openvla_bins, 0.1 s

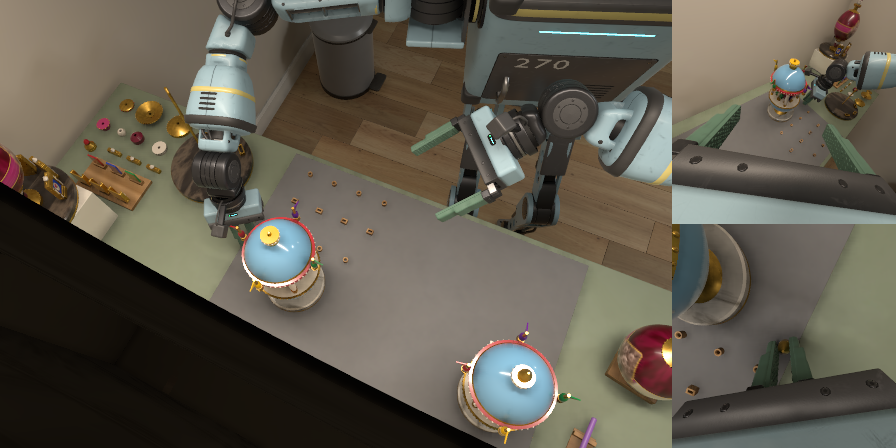R -191 31 1121, 14 63 77, -98 20 2, 16. L 147 -66 794, -79 43 43, -24 -87 42, 110. Base. Camera 1051, -9 -41 -91

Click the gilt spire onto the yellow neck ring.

127 122 114 128 128 128 17 128 128 128 128 128 128 255 128 128 128
